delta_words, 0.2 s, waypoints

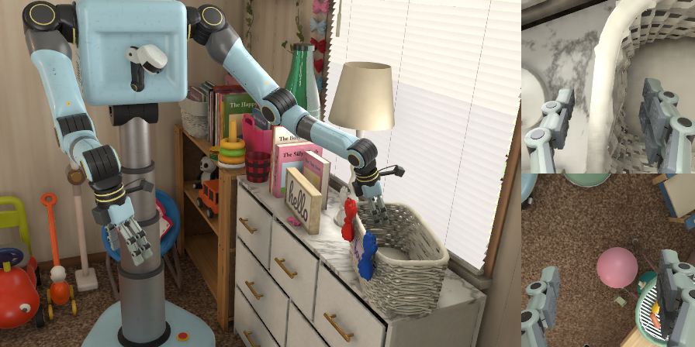R -278 602 1037, 19 98 9, 76 -9 -64, 86. L 376 655 1392, 34 92 18, 11 15 -98, 62. Camera 757, 1 36 93, 100 -4 0

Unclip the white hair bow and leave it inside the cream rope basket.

R right 0 L right 1 down 2 tipaway 0
